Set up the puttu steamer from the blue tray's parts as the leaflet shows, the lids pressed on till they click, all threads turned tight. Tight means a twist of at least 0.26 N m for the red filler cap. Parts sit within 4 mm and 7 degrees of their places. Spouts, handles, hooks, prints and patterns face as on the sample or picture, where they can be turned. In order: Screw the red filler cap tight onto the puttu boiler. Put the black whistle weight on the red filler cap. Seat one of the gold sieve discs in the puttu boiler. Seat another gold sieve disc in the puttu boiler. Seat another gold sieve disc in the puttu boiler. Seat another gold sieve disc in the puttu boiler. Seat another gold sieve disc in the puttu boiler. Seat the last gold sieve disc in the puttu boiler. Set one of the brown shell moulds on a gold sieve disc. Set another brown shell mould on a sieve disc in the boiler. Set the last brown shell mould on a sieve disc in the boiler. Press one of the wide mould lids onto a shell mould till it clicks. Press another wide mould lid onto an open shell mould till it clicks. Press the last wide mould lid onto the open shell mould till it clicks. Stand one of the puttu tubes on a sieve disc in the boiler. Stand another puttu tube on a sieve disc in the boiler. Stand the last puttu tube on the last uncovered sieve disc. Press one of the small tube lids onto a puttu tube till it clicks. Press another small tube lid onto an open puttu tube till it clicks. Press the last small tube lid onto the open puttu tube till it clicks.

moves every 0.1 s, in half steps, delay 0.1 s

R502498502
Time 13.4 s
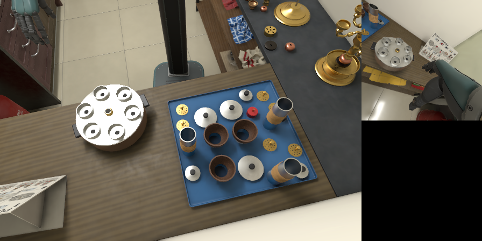C565 R380624400500600501502501400096t515488623i521606624m504606625r487607622l472604602e351609494

R504498500
R506500496498496504500
R509500489497492510500
R513502481495486514500
R522502474493482520500
R529502466488476525500
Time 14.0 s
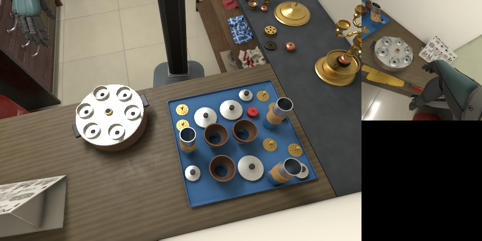C565 R382624397492600498510499400096t515488623i521606624m504606625r487607622l472604602e351609489

R535500456486470529500
R542500449484464533500
R552500442479458537500
R561498438473454540500
R569492437469452542500
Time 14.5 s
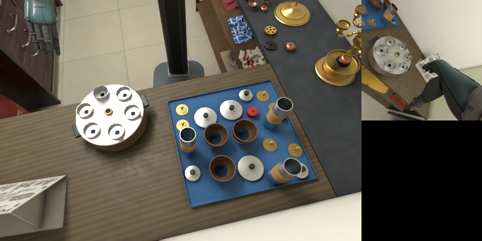C565 R390625385470593480538493408096t515488623i521606624m504606625r487607622l472604602e350609479

R575482435463452541500
R579474434457452541500
R581464436451454540500
R583454440447454540500
R584444446441456540500
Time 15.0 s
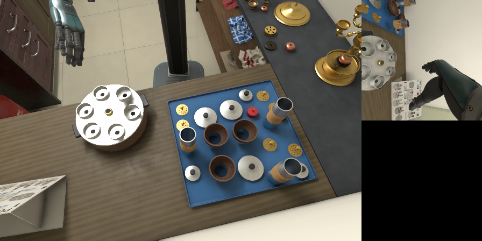C565 R408618365457563435577488437096t515488623i521606624m504606625r487607622l472604602e352612463

R584434454437458539500
R583428466433460541500e513530465
R584428478430460545500e512526467
R589434495428460547500e510512475
R595440511428458551500e510498477
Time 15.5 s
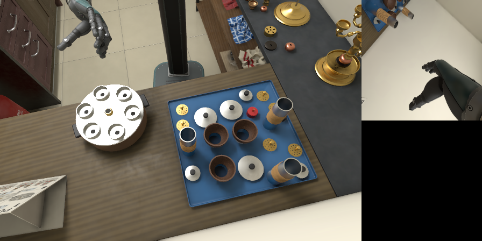C565 R433597351481494402598501481096t515488623i521606624m504606625r487607622l472604602e357617450

R600456527428456557500e512496477
R605474542427454561500e512502475
R608492556425454565500
R609510566423454567500
R605526576421452568500
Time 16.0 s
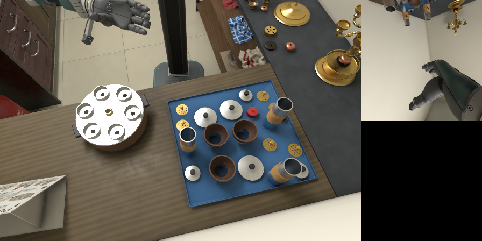C565 R460587360531442425590544503096t515488623i521606624m504606625r487607622l472604602e359617444

R594544579421452570500
R581560576418454572500
R565572569418454572500
R550580558419456570500
R533582541419456568500
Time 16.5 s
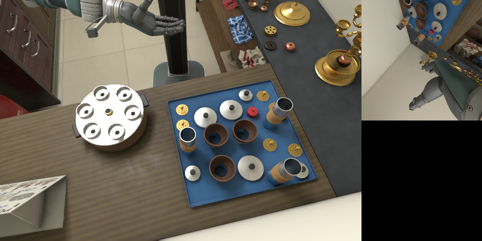C565 R486603383591458503541588478096t515488623i521606624m504606625r487607622l472604602e365609433

R518584523421458566500
R504582506427462567500
R491574491431468565500e533544456
R480564474435472563500
R469558460441476562500
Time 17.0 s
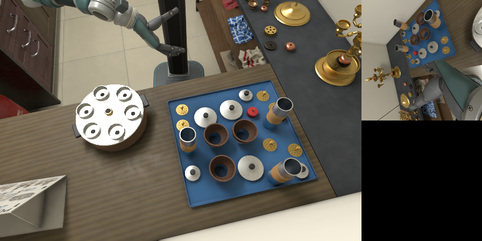C565 R488625388588526541510573433096t515488623i521606624m504606625r487607622l472604602e372608425

R465540457447478560500
R463528453454484559500
R460516451458488555500
R459506453464490550500
R461498457469494546500e535564466
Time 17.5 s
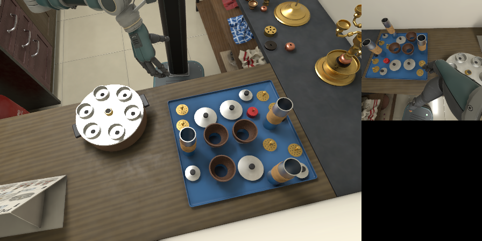C565 R477638375550582529494536407096t515488623i521606624m504606625r487607622l472604602e379604418

R465492463473498542500
R464492467477502536500
R470482474480500533500
R475484480484502529500
R481486485488502523500
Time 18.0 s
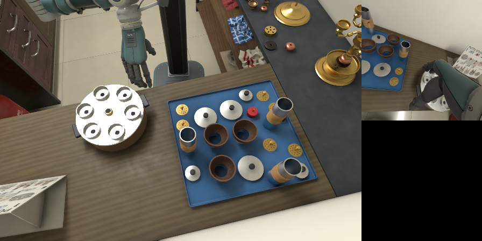C565 R465636364516598508489510401096t515488623i521606624m504606625r487607622l472604602e385607413

R485488487491502517500
R489490491493502512500
R492494497495502508500
R498496502
R502498502500500502500
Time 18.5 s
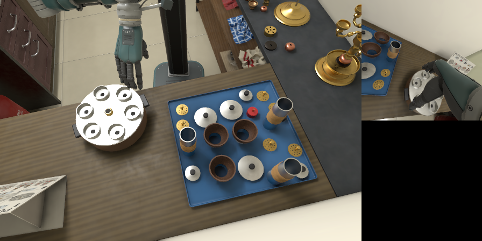C565 R460634360501600500486500401096t515488623i521606624m504606625r487607622l472604602e386604412

hold
hold
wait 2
R504498504
R506498504
hold
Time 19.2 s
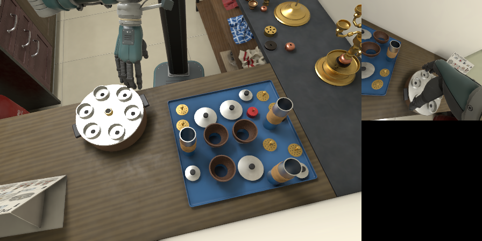C565 R460634360501600500486500401096t515488623i521606624m504606625r487607622l472604602e387603412

hold
hold
B502502504
B508508516
B515518533
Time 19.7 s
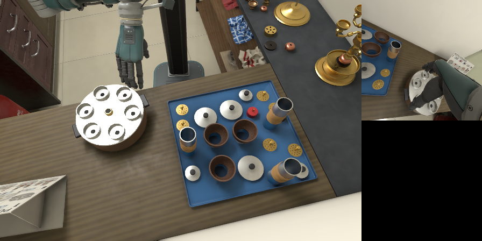C565 R461633360501600500487500401096t515488623i521606624m504606625r487607622l472604602e387603411

B523527550
B528534562
B531537567
B530537567
B528534563
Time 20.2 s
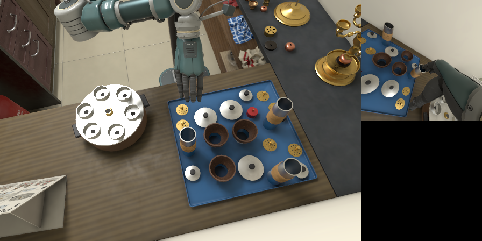C565 R513634346500600501509501400096t515488623i521606624m504606625r487607622l472604602e429603379

B523529553
B517521539
B509511522
hold
hold
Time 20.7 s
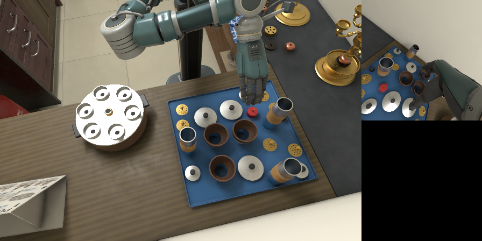C565 R541634345500600500522500402096t515488623i521606624m504606625r487607622l472604602e453603367

hold
hold
hold
hold
hold
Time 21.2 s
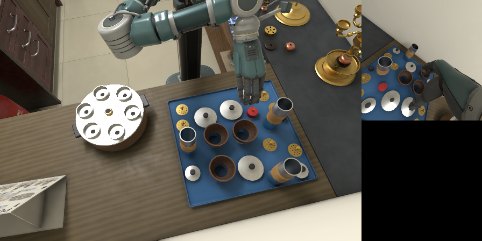C565 R540634345500600501521500402096t515488623i521606624m504606625r487607622l472604602e453603367

hold
hold
Rr500499500
Ri501500500m501500500r500482501l500494503
Ri502500500r501452490l503467506
Ri502500500m502500500r502438461l507441489
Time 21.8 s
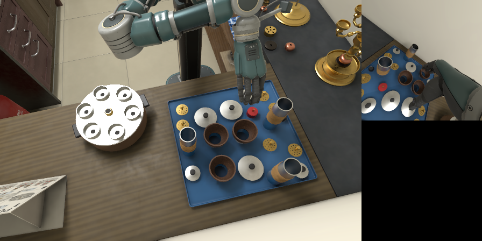C565 R540634345500600501521500402096t515488623i522606624m504606625r488594623l472600605e453603367

Rr502457450l507444460
Rl502471455
Rr501498481l501495470
hold
R502498502t500502501i500495501m500498500r500500495l501501496
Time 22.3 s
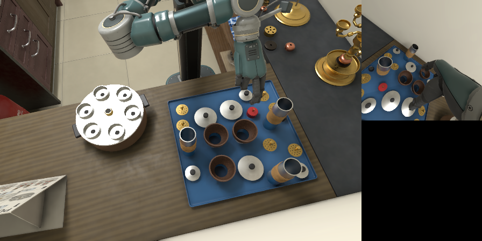C565 R540634345500600501521500402096t515488623i523606624m506606625r490540571l478538563e453603367

R506482504t500507501i500489501m500492500
R513464509t500511501i501486501m500488500
R543462521500504500500t500513501i501488500m500488500
R574476532500506500500t500512500i500489500m500488500
R584514534500506502500t500512500i500490500m500488500
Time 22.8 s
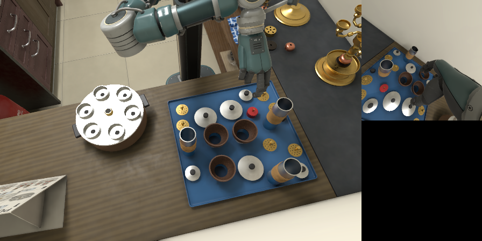C565 R543628347501600501520501402079t515499624i524591626m506595625r490540566l479539559e458600367

R572556529500506502500t500511500i500495500m500489500
R547588519500506500500t500505500i500496500m500495500
R525600512498506500500t500504500m500497500
R509606509498506500500t500506499i500495499m500497499r500500499
R506608506500504500500t499500500i500499500m500499500r500500499
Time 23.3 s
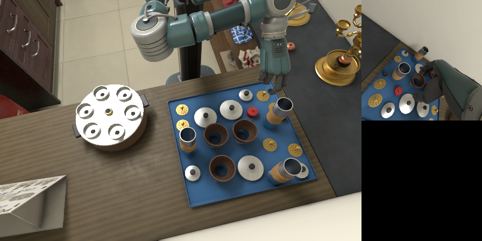C565 R559646352499600500514500401053t515513624i524580626m506581625r490540566l479539559e474608364

R504610504t500499500i500501500r501500500
R504608502r500500501
R502606502
R500600502
R500580502
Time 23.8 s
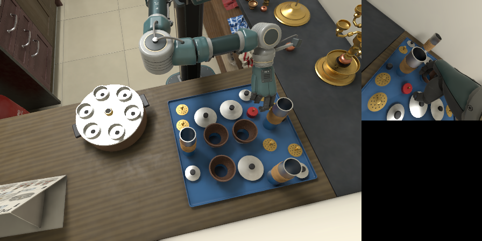C565 R560672353499600501513501401052t515513624i524580625m506581625r490540566l479539559e475619364

R500558502
R502532502
R502514504
hold
R500500502
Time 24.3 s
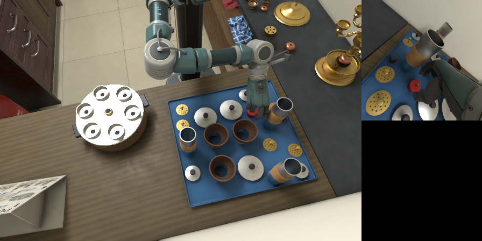C565 R560686353499600501513501401052t515513624i524580625m506581625r490540567l479539559e475626365

hold
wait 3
R498512504
R496526504
R496532504
R498530504
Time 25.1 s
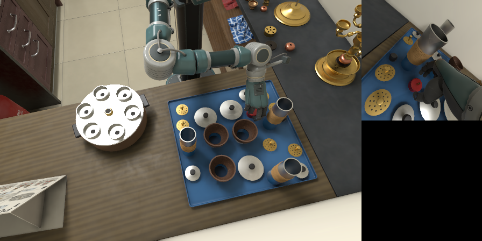C565 R559690353499600501513501401052t515513624i524580625m506581625r490540567l479539559e474627366

R500524504
R502518504
R502510502
R500504502
R500500502
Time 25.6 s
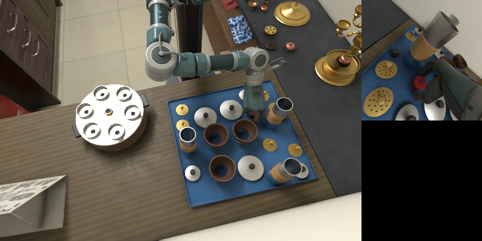C565 R559695353499600501513501401052t515513624i524580625m506581625r490540567l479539559e475630366

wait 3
Rt500505500i500495500m500495500
R502500502
R502502502t500505500i500495500m500495500
Rt500504500i500495500m500495500
Rt500504500i500495500m500495500
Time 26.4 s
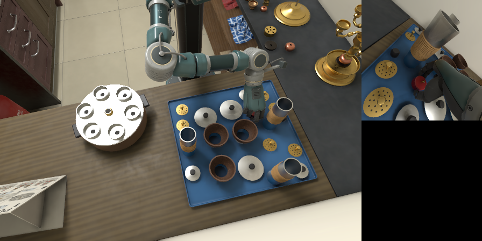C565 R559695353499600501513501401040t515519624i524574625m506574625r490540567l479539559e475631366

R500498502t500504500i500495500m500495500
R500494502t500499500i500500499m500495500
R500490502t500504499i500498499m500498499r500500499
R502476502t501513498i499495499m500496498r500500497l500500498e498498500
R502458502t501520496i499492499m500494498
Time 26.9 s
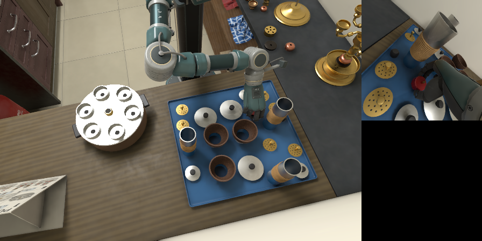C565 R559694353499600501513501401037t515519624i524572625m506571625r490540566l479539559e474630366

R500432502t501515497i499493499m500495498r500500497l501500497
R496406500i499491499m500493498r500500497
R480390493500502500500t501514497r500500497l501500498
R459388483i499491498m500492498r500500497l500500498
R432400471t501516497i499491498r500500497l500500498
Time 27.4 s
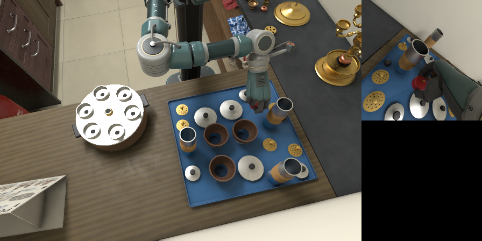C565 R555669351500600500512501401035t515521624i524571626m506571625r490540561l479540555e469618365

R412418463t501518496i499490497m500492497l500500498
R399438460500502500500r500501497l500501498
R393452460l500501498
R386464464500502502500t502519496m500492498
R382474469500502502500r500501499l500501499
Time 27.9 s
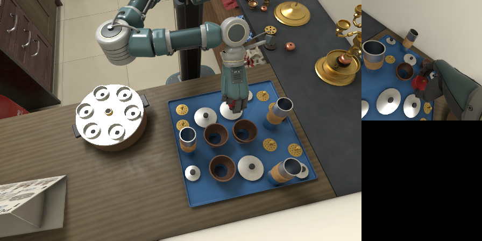C565 R531654341500600500511500401034t515521624i524570625m506570625r490541557l479541552e447611368

R378480473t502520495l500501499
R375486479500502500500i498490498m500491497r499501499
R375488485r499501499
R376488489500502502500
R376488495500504502500
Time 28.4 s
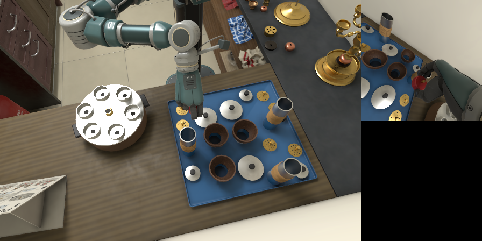C565 R494649335499600501509501400034t515521624i524571625m506570625r490542556l478542551e414611389

R376488499
R373488505
R373488511500502500500
R374490517
R376494521
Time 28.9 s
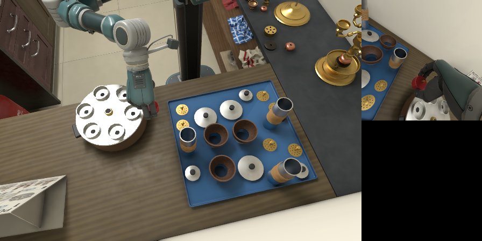C565 R460647336499600500507501400034t515521624i524571625m506570625r490542556l478542551e397611415

R376498525500502500500e460506603
R378506529e469508600
R381522531e479508599
R389538534500502502500e483504591
R410558529e491504574
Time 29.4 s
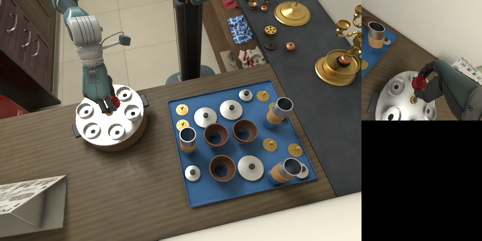C565 R431650342500600500506500400034t515521624i524571625m506570625r490542556l478542551e390612436

R434568523
R463564513
R485550507500502500500
R498528502
R502512502
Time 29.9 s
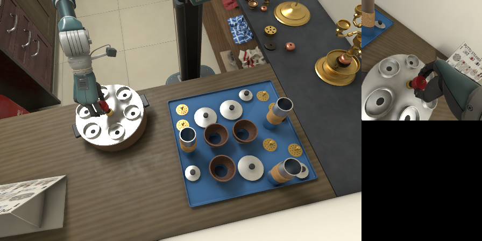C565 R418665347499600501505501400034t515521624i524571625m506570625r490542556l478542551e389612449

hold
hold
R502498500
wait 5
R502498500
hold
hold
hold
R506502502
R510504503
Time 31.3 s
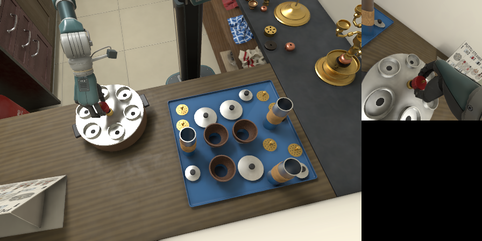C565 R418666347499600501505501400034t515521624i524571625m506570625r490542556l478542551e389612449

R512508503
R512510501500498498500
R508514501e498506498
R504516502500500500500e498506498
R502518502e498502500
